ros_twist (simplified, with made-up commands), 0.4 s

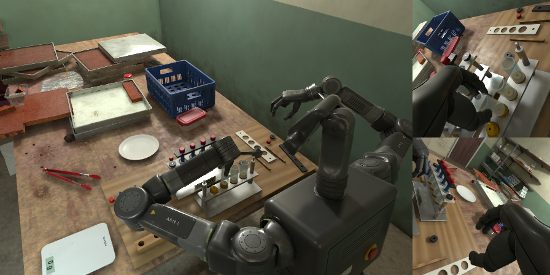R 501 -293 270, 23 25 -94, 63 70 34, 40, tips 14 20 124, 24 75 126, 6 75 125, -10 40 66, -21 39 59. L 436 27 171, 3 -1 -100, -84 54 -3, 25, tips 15 -28 124, 24 -67 125, 6 -68 125, -10 -43 56, -22 -41 51. Base. Camera -122 467 886, 66 -42 -62, -53 -85 1

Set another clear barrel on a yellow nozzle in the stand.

right_twist: {linear: {x: 0.000, y: 0.000, z: 0.000}, angular: {x: 0.00, y: 0.00, z: 0.00}}
right_gripper: {position: 0.040}
right_thumb: {thumb_x: 0.000, thumb_y: 0.000, thumb_z: 0.000}
right_index: {index_x: 0.000, index_y: 0.000, index_z: 0.000}
right_middle: {middle_x: 0.000, middle_y: 0.000, middle_z: 0.000}
right_ring: {ring_x: 0.000, ring_y: 0.000, ring_z: 0.000}
right_little: {little_x: 0.000, little_y: 0.000, little_z: 0.000}
left_twist: {linear: {x: 0.000, y: 0.003, z: -0.023}, angular: {x: 0.00, y: -0.03, z: 0.00}}
left_gripper: {position: 0.011}
left_thumb: {thumb_x: 0.000, thumb_y: 0.005, thumb_z: 0.002}
left_index: {index_x: 0.000, index_y: -0.002, index_z: 0.001}
left_middle: {middle_x: 0.000, middle_y: -0.004, middle_z: 0.001}
left_ring: {ring_x: 0.002, ring_y: 0.003, ring_z: 0.006}
left_little: {little_x: 0.001, little_y: 0.003, little_z: 0.005}
cmd_vel: {linear: {x: 0.000, y: 0.000}, angular: {z: 0.000}}
